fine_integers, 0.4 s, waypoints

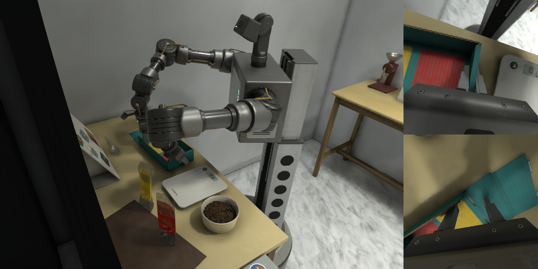R 543 -31 25, -3 2 -100, 25 -97 -2, 59. L 353 132 20, -44 -33 -83, -59 81 0, 9. Base. Camera 340 1149 808, -5 -84 -54, -100 4 3
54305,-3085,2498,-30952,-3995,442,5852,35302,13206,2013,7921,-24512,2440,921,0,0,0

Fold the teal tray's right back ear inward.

53599,-4981,7313,-30886,-4050,327,5974,35019,13308,1559,7504,-24325,2375,0,-4,0,4
